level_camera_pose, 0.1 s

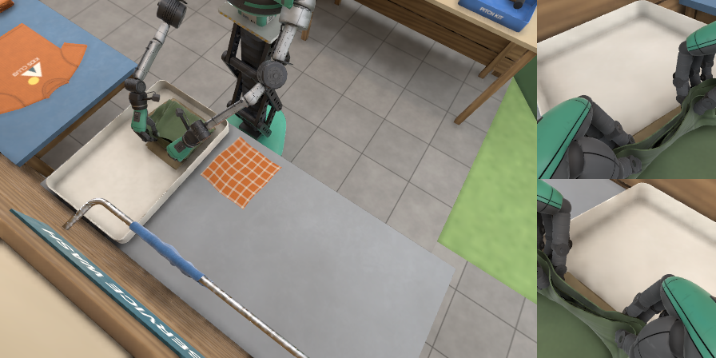R -418 1150 702, 34 94 -1, -36 12 -92, 0, tips 16 45 122, 19 60 126, 3 57 125, -13 51 121, -28 53 109. L -324 1144 635, -21 90 38, 77 -9 64, 0, tips 15 -37 125, 21 -53 126, 2 -50 127, -12 -47 121, -28 -49 110. Base. Camera 1234, 5 91 41, 100 -6 0
R396788425534594499464512408000t500500500i500500500m500500500r500500500l500500500 L419786409479590538577491564000t500500500i500500500m500500500r500500500l500500500 B500500500

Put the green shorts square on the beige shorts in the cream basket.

Rt504530483i501475489m501490495 Lt506456475i498526487m503515491
